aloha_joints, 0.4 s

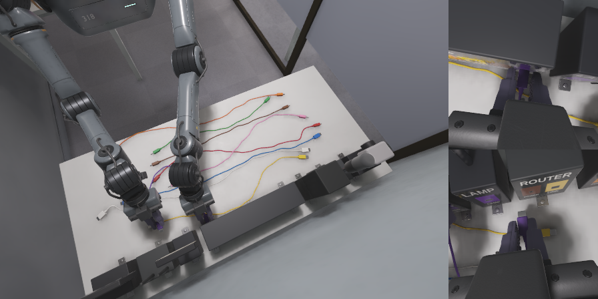R joints 39 -1 -16 73 1 -77 16, 730 -136 91, 57 0 -82, -1 -100 0, 15. L joints 58 -12 -29 34 -2 -60 32, 780 9 62, 58 0 -82, 0 -100 0, 23. Torso joints 367. Base. Camera 821 47 794, -30 16 -94, 43 90 2
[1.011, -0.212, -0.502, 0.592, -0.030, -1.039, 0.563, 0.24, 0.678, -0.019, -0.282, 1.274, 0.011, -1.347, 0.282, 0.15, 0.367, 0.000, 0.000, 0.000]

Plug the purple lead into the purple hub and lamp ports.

[0.890, -0.132, -0.494, 0.920, -0.048, -1.226, 0.551, 0.24, 0.690, -0.030, -0.312, 1.256, 0.028, -1.344, 0.297, 0.00, 0.367, 0.000, 0.000, 0.000]
